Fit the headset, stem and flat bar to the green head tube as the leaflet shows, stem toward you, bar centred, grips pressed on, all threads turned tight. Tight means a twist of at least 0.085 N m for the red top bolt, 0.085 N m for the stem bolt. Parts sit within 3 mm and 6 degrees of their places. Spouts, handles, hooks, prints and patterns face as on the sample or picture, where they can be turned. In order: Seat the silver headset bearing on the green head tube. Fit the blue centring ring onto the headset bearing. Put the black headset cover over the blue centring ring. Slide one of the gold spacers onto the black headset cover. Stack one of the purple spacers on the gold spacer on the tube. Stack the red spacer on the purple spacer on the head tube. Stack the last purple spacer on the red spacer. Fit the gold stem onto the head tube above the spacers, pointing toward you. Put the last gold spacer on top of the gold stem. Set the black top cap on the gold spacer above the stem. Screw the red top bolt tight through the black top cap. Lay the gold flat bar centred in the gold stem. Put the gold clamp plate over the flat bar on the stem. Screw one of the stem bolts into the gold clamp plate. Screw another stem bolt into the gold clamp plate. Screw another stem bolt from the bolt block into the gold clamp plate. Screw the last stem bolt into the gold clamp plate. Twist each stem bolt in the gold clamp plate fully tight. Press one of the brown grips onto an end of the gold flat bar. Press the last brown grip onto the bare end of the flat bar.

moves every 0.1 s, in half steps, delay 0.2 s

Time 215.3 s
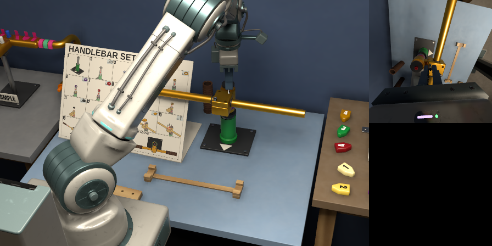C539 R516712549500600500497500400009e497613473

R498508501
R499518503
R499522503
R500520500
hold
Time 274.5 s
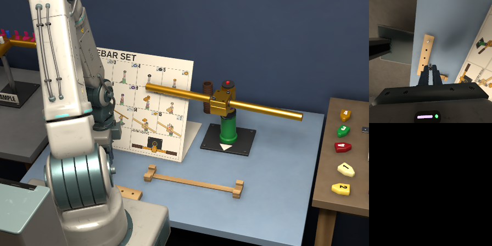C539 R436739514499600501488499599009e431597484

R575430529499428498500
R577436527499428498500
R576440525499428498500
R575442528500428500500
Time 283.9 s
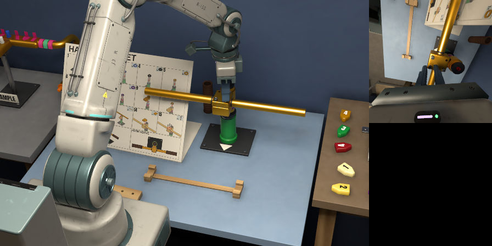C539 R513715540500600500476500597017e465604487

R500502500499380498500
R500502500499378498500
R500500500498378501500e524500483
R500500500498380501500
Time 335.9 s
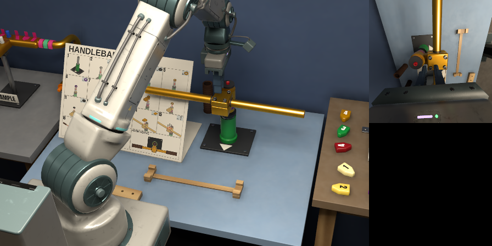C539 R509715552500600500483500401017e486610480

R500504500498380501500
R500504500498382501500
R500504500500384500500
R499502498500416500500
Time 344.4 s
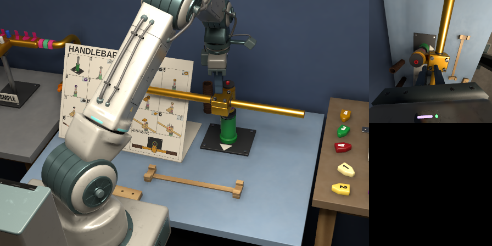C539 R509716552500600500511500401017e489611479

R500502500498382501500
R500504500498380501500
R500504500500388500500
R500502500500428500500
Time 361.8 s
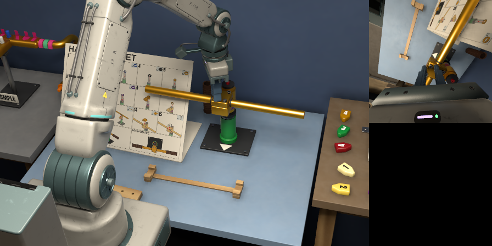C539 R507714542500600500475500597019e462603487

R504500518500398500500
R504498518500394500500
R503500516500394500500
R504502518500394500500
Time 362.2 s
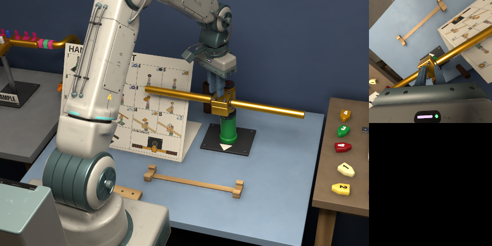C539 R507714546500600500420500560019e468604486

R504502518500394500500
R503500516500398500500
R503498514500406500500
R501500510499428498500
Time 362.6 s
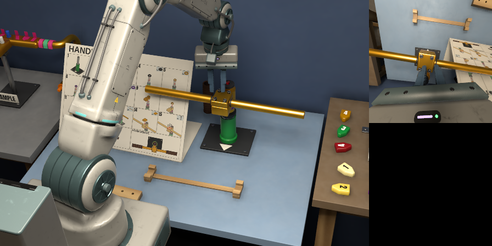C539 R508714550500600500401500489019e474606485

R503500508499452498500
R501500504500474500500
R501500502
hold
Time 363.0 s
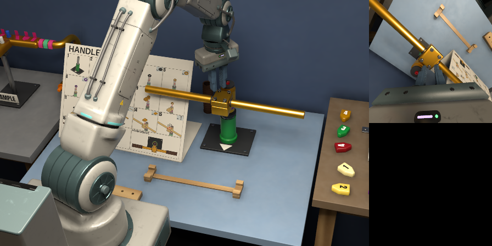C539 R508714552500600500416500445019e477607484

hold
R500506500
R500512500
R500514500
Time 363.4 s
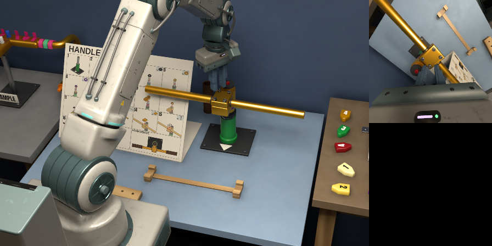C539 R508714552500600500417500444019e478607484

R500512500
hold
R499502498500500500481
hold
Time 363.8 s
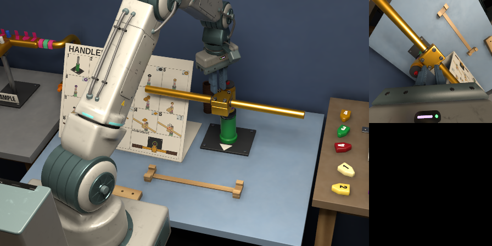C539 R509717552500600500417500444019e478608485

hold
hold
R497500497498508501500
R499500496498550501500
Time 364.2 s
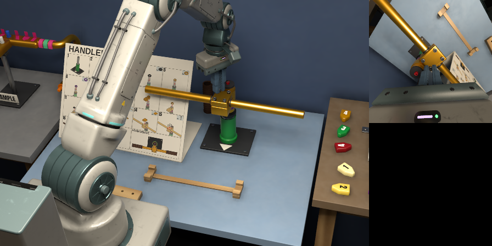C539 R509717552500600501417501444008e478608485

R499500496501596502500
R499500496501622502500
R499500496499626503500
R499500498499626503500
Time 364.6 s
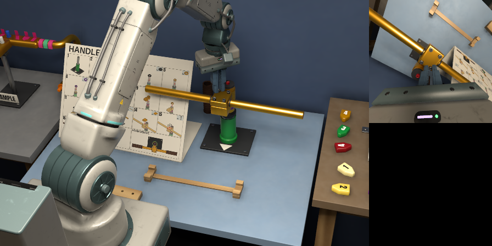C539 R509717552500600501401500484008e474608487

R499500498500626500500
R501500497500626500500
R502500499500618500500
R504500499500576500500
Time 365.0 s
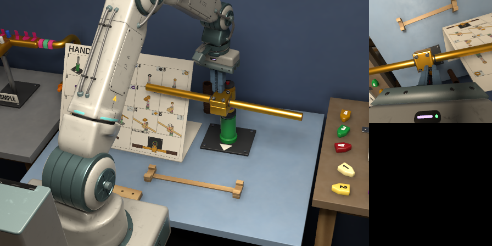C539 R508717552500600500426500567009e467608491

R503500497499532498500
hold
hold
R500500500500498500511
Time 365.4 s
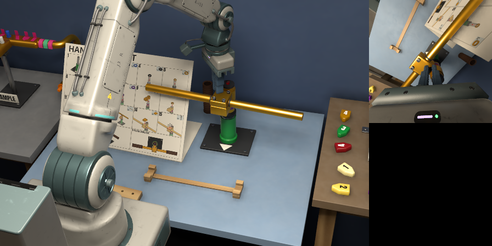C539 R509717552500600501463499593008e464609493

hold
hold
R500500500
hold
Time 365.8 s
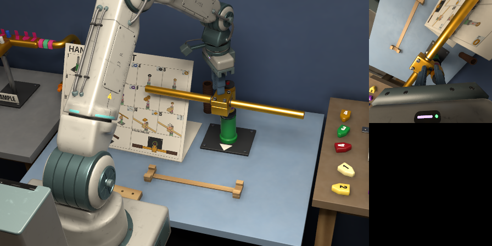C539 R509717551500600501463499593019e464609493

hold
R499490498500492500500
R501480496498478501500
R502482489500450500500
R507494483500420500500
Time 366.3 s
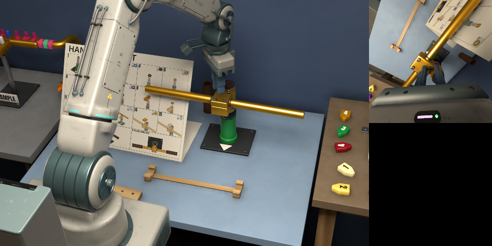C539 R509715551500600500459500591019e464608492

R507500477500400500500
R509500476499390498500
R506500475499386498500
R506500475500384500500
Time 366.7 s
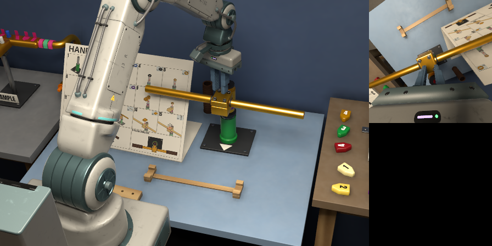C539 R510714547500600500410500545019e470605486

R506500475498388501500
R508500478498398501500
R505500484500420500500
R502500489500444500500
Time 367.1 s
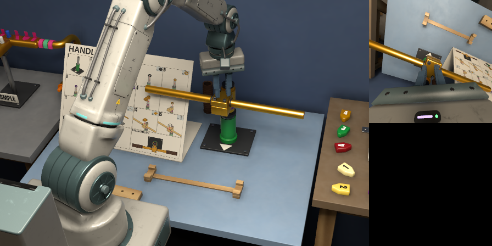C539 R511714542500600500405500468019e476603480

R502498493500470500500
hold
hold
hold
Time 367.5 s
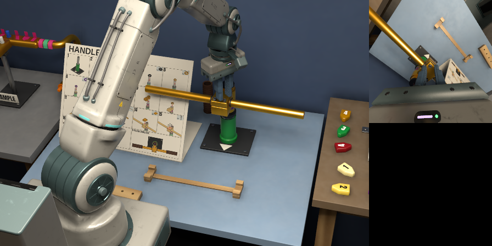C539 R512714540500600500417500444019e478603477

R500508500
R500514500
R500514500
R500510500
hold
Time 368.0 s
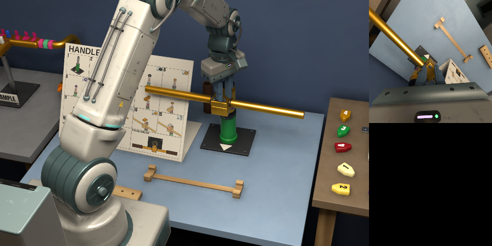C539 R512716540500600500417500444019e479603478

R500502500500500500481
hold
hold
hold
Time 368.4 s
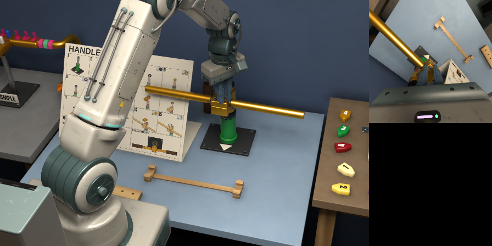C539 R512717541500600500417500444008e479604478

R499500498500508500500
R499500498500548500500
R502500499500594500500
R502500499498620501500
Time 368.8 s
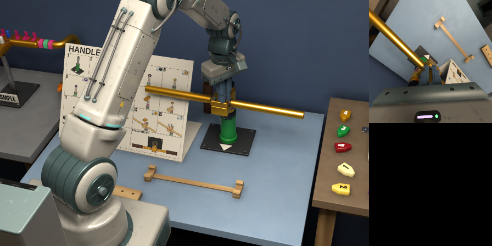C539 R512717540500600501414500449008e478603479

R504500499500626500500
R506500500500626500500
R506500500502626499500
R508500499500626500500
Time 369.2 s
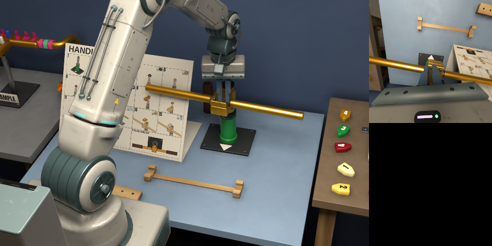C539 R512717540500600500402500518008e473604482

R506500498500616500500
R504500499499576498500
R504500499499532498500
hold
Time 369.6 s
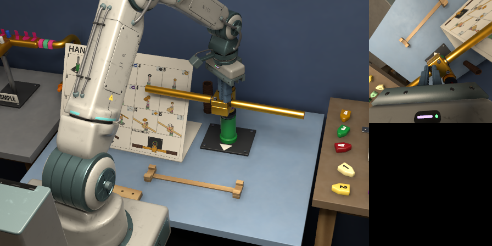C539 R513717540499600500457499590008e466605487

hold
R502500499500500500511
hold
hold
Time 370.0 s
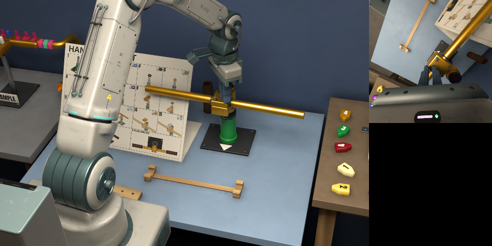C539 R513717540500600500463500593008e466605487

hold
hold
hold
hold
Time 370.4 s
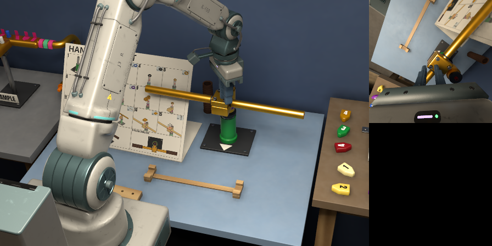C539 R513717540500600500463500593019e466605487

R499492498
R499484498
R500480500
R500484500
R500490500
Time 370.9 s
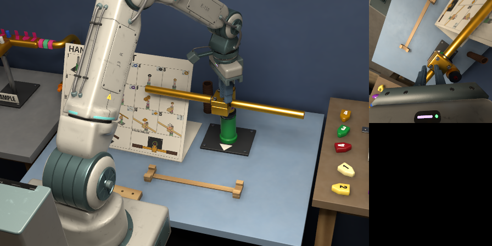C539 R513715540500600500463500593019e466604486

hold
hold
hold
hold
